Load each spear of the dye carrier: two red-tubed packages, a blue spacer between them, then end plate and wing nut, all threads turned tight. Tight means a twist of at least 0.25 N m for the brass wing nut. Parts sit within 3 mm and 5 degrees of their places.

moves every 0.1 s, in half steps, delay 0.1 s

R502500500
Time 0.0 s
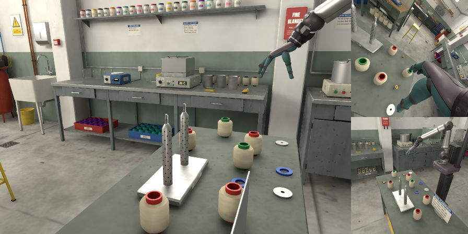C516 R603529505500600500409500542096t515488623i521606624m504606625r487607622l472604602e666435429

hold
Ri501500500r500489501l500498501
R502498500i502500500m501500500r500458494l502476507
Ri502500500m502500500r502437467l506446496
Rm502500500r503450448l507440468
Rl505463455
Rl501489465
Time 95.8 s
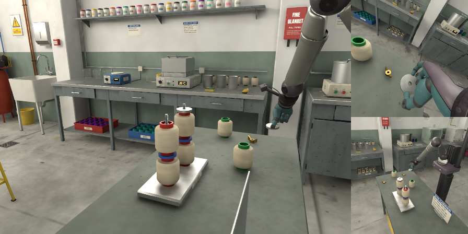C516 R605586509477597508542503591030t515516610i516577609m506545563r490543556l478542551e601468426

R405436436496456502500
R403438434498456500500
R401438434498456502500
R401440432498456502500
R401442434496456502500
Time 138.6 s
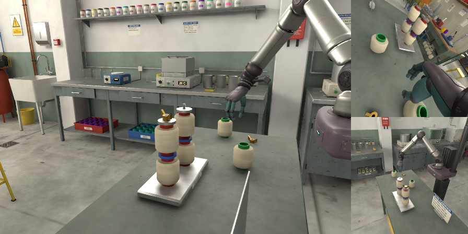C516 R571579523501600501414501449036t515521625i523572625m506572625r490541566l479539560e616462483

R585572570500504500500
R585572554
R573568531500502500500
R552558509
R530540495
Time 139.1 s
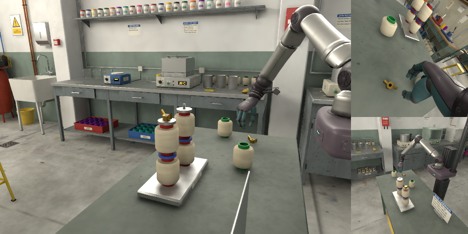C516 R588594536500600500413500451036t515521625i523572625m506572625r490541566l479539560e622476495

hold
R504506494
hold
hold
hold
hold
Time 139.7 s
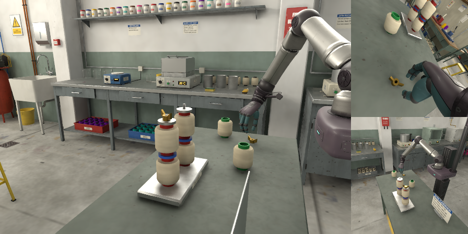C516 R590598535500600500413500451036t515521625i523572625m506572625r490541566l479539560e624479497

R500498494
hold
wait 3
R506508490
R510520480
R513534472
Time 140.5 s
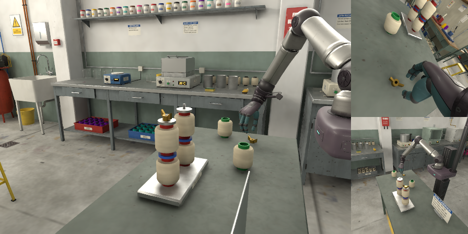C516 R590598535500600500413500451036t515521625i523572625m506572625r490541566l479539560e624479497

R513538470
R512538476
R510536482
R506530490
R504522494
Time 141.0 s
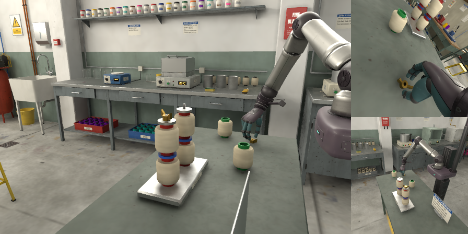C516 R592606530500600500413500451036t515521625i523572625m506572625r490541566l479539560e626482499

R502512498
hold
hold
hold
Rt500506500i500496501m500495500
hold
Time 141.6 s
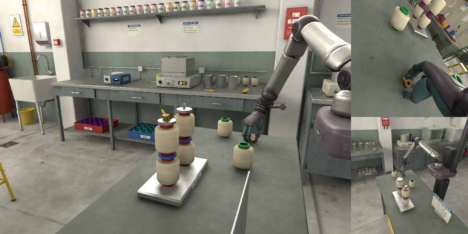C516 R593609530500600500413500451036t515521625i523572625m506572625r490541566l479539560e626484500

Rt500506500i500495500m500495500
Rt500505500i500493500m500495500
Rt500505500i500494500m500495500
Rt500505500i500494500m500495500
Rt500500499i500498500m500495500
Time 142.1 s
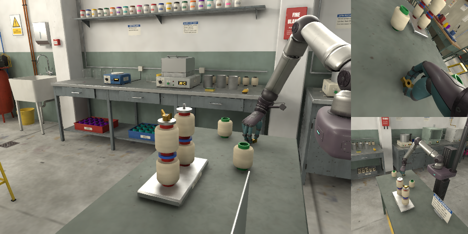C516 R593609530500600500413500451021t515529625i523565626m506565625r490541566l479539560e626484500

Rt501505499i500496499m500498499
Rt501514496i499493498m500495498r500500498l500500498
Rt502522493i499490496m500493496r500500497
Rt502523492i498489496m500491496l501500497
Ri498488496m499490496r500500497
